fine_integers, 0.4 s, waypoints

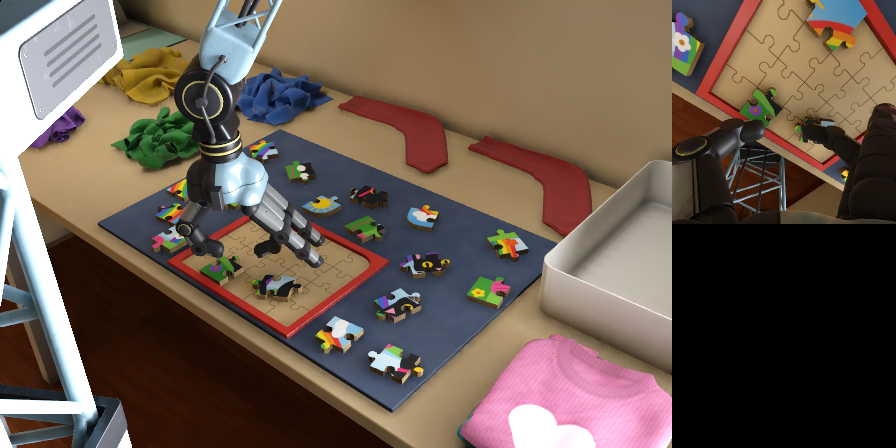R 487 -76 813, 0 -3 -100, 9 -100 3, 46, tips 0 -36 158, 30 117 164, 0 34 160, -30 123 159. Camera -423 -435 1520, 81 18 -56, 19 -98 -4
48747,-7620,81346,31080,1380,-68,4646,0,-3574,15796,3034,11720,16356,0,3402,16030,-3034,12268,15875

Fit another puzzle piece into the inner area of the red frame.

47483,-10976,81333,28892,11772,59,4652,0,-3647,15804,3034,12514,15713,0,3329,16022,-3034,12427,15691
